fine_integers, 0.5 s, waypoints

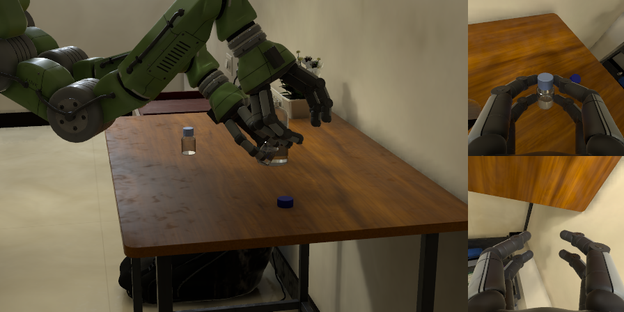R 560 -430 182, 52 -25 -82, 83 36 42, 45, tips 18 -31 147, 18 30 147, -18 30 147, -18 -31 147. L 565 -171 80, 57 -46 -68, -51 -85 15, 16, tips 19 15 146, 18 -18 146, -18 -21 147, -18 20 146. Camera 215 -1587 481, 19 94 -28, 98 -20 -1
55964,-43002,18222,14932,20430,1409,4538,1848,-3089,14664,1842,3049,14683,-1842,3020,14658,-1842,-3067,14688,56506,-17135,8048,25246,-6106,10346,1645,1873,1487,14593,1842,-1758,14598,-1842,-2113,14673,-1842,2007,14625

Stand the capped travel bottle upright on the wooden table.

55968,-43013,18218,14932,20426,1403,4597,1849,-3124,14642,1842,3108,14667,-1842,3028,14616,-1842,-3056,14694,58497,-17900,5408,19984,-8247,15345,152,1868,2,13919,1842,445,13694,-1842,401,13612,-1842,-380,13650
